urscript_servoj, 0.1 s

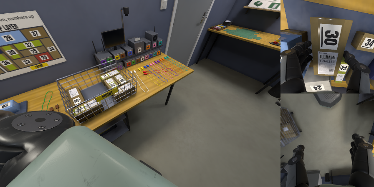R joints 164 38 -141 108 -83 51 75, 438 -304 395, 0 0 -100, 48 88 0, 126, tips 0 -75 145, 23 74 147, 0 74 147, -23 74 147. L joints 50 133 -119 64 -41 47 15, -188 796 129, 0 0 -100, -93 36 0, 86, tips 0 53 145, 23 -51 147, 0 -51 147, -23 -51 147. Torso joints 691. Base. Head 29 49. Camera 120 40 615, 58 32 -75, 48 -88 0
servoj([2.8702, 0.6705, -2.4631, 1.8821, -1.4564, 0.8829, 1.3099]) # right
rq_move(0) # right
set_thumb([0.000, -0.075, 0.145]) # right
set_index([0.023, 0.074, 0.147]) # right
set_middle([0.000, 0.074, 0.147]) # right
set_ring([-0.023, 0.074, 0.147]) # right
servoj([0.8712, 2.3261, -2.0685, 1.1218, -0.7193, 0.8216, 0.2596]) # left
rq_move(82) # left
set_thumb([0.000, 0.053, 0.145]) # left
set_index([0.023, -0.051, 0.147]) # left
set_middle([0.000, -0.051, 0.147]) # left
set_ring([-0.023, -0.051, 0.147]) # left
set_torso([0.691])
set_base([0.000, 0.000, 0.0000])
set_head([0.5000, 0.8492])

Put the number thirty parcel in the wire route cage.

servoj([0.8724, 2.3267, -2.0687, 1.1240, -0.7187, 0.8189, 0.2600]) # left
rq_move(87) # left
set_thumb([0.000, 0.050, 0.145]) # left
set_index([0.023, -0.050, 0.147]) # left
set_middle([0.000, -0.049, 0.147]) # left
set_ring([-0.023, -0.050, 0.147]) # left
set_base([0.000, 0.000, -0.0002])
